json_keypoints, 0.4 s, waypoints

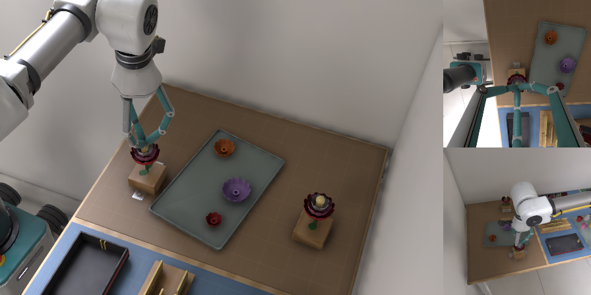R 487 107 932, 0 0 -100, 89 -46 0, 1, tips 0 -5 200, 8 5 199, -6 4 200. Camera 923 -502 1787, -26 59 -76, 90 44 3
{"arm": {"points": [487.0, 106.6, 1051.7, 477.6, 111.5, 931.7, 496.7, 101.6, 931.8], "thumb": [0.0, -5.2, 199.9], "index": [8.1, 4.8, 199.1], "middle": [-5.6, 3.9, 200.0]}}

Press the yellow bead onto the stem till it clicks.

{"arm": {"points": [486.9, 107.1, 1044.2, 478.1, 111.8, 924.2, 495.8, 102.5, 924.2], "thumb": [0.0, 4.0, 197.2], "index": [-3.0, -1.9, 196.2], "middle": [5.4, -3.0, 195.6]}}
